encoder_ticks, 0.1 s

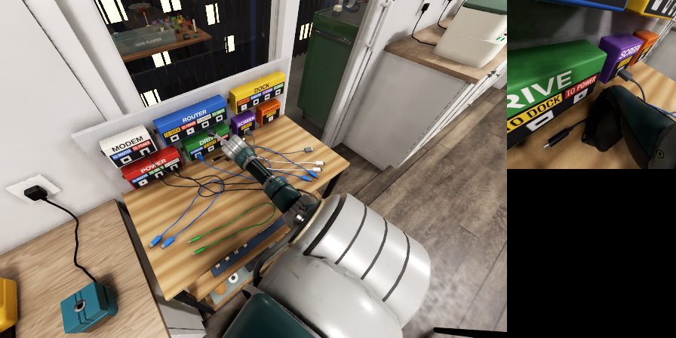R joints 11 29 7 79 -1 -61 79, 557 -482 -4, 37 10 -92, 24 -97 -1, 11, tips 17 28 106, 18 65 107, 7 43 74, -10 40 66, -21 39 59. Torso joints 757. Base. Head -52 52. Camera 97 -62 672, 39 -49 -78, -78 -62 0
2168,2373,2126,2944,2035,1352,2948,11,17,28,106,18,65,107,7,43,74,-10,40,66,-21,39,59,757,0,0,2048,1461,2635

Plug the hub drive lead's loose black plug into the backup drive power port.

2166,2373,2128,2950,2035,1346,2948,11,17,28,106,17,66,108,7,43,74,-10,40,66,-21,39,59,757,0,0,2048,1461,2635
